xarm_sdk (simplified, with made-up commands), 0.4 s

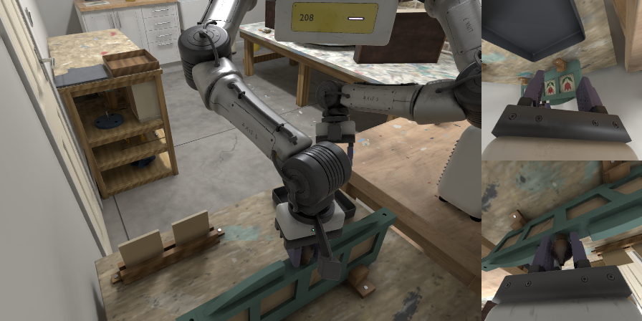R 618 -7 1002, 0 0 -100, 47 -88 0, 30. L 295 54 971, 55 14 -82, 5 98 20, 56. Base. Camera 970 -24 1443, -79 -21 -58, -24 97 -2
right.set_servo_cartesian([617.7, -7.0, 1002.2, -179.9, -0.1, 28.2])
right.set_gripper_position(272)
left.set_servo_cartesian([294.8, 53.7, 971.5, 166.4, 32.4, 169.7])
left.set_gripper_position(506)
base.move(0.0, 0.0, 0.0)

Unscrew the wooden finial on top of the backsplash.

right.set_servo_cartesian([617.7, -7.1, 1002.0, -179.9, 0.0, 28.8])
right.set_gripper_position(408)
left.set_servo_cartesian([294.6, 53.9, 971.5, 166.4, 32.4, 169.7])
base.move(-0.1, -0.2, 0.0)
